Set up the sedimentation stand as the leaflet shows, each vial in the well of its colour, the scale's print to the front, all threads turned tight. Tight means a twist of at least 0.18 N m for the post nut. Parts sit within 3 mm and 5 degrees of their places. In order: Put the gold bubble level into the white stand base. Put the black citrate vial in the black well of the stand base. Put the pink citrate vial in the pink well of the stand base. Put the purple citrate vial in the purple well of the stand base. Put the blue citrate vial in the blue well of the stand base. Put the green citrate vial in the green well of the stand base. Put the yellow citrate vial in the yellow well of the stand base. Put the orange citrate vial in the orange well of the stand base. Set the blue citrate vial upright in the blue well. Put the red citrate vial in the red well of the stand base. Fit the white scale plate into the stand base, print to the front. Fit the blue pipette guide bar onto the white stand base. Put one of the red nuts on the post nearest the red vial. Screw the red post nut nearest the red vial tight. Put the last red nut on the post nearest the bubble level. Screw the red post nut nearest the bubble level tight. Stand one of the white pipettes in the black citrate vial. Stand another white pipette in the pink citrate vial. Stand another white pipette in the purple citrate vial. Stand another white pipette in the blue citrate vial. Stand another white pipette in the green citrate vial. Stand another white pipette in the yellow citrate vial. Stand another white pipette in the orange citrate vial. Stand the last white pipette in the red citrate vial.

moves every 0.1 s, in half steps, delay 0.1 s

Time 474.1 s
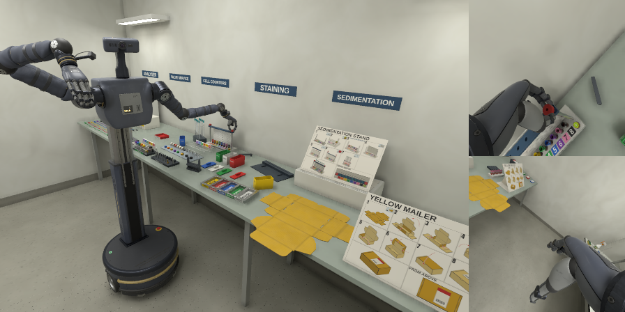C521 R352544510500600500572500431096t515488623i521606624m504606625r487607622l472604602e256511541 L498644779499600500406499465016t516469624i523438625m506437625r490460559l479460554e404601737

L500498502500588498500e530446528
L502498504498578500500i499510496l500499498
L502498504500562500500r499499498
L504498502500534498500
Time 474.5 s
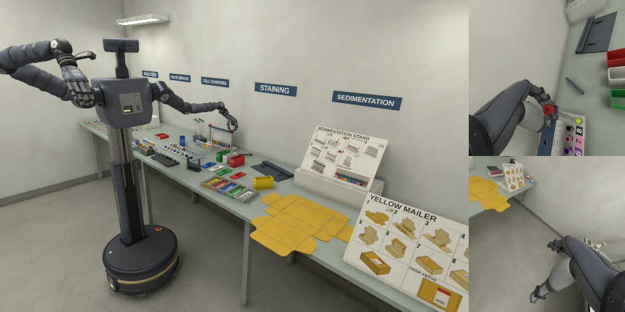C521 R352544510500600500572500431096t515488623i521606624m504606625r487607622l472604602e256511541 L498644779500600501402500521016t517469624i524438625m506437625r490459557l478459552e413591740

Lt498477492r500499499l500499499
hold
hold
L500500502500500500500
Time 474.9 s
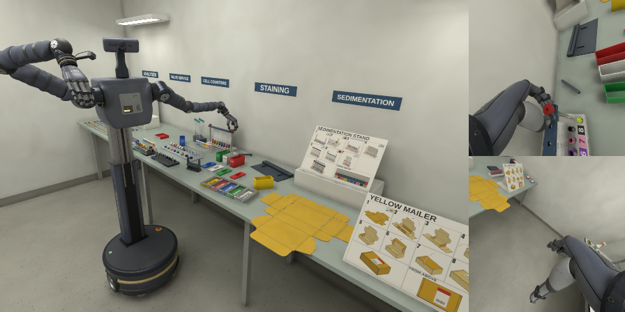C521 R352544510500600500572500431096t515488623i521606624m504606625r487607622l472604602e256511541 L498644779500600501403500526016t517469624i524438625m506437625r490458556l478458551e414590740

hold
hold
hold
L504500502498496500500t498483494i499507498m500508497r499499500
L504498502498490500500t499494498i499503499m500503499r500499500
